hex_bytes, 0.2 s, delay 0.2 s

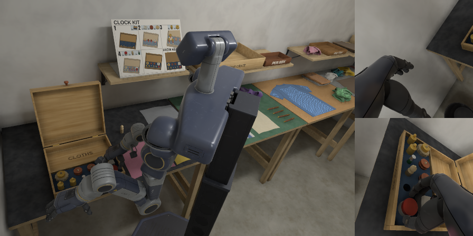R -166 940 816, 2 100 0, -98 2 -18, 40, tips 15 19 125, 24 74 125, 6 75 126, -10 41 63, -21 38 57. L -241 801 481, 0 100 1, 100 0 6, 96, tips 15 12 123, 21 -106 124, 4 -106 125, -13 -107 122, -28 -104 102. Base. Camera 996, 9 59 80, 99 -15 0

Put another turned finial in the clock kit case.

8067FD7118008008009558008008008008008008008008008017FB80C7FB80680C800800800800800800000800800800800800800800800800800800800800800800800800800
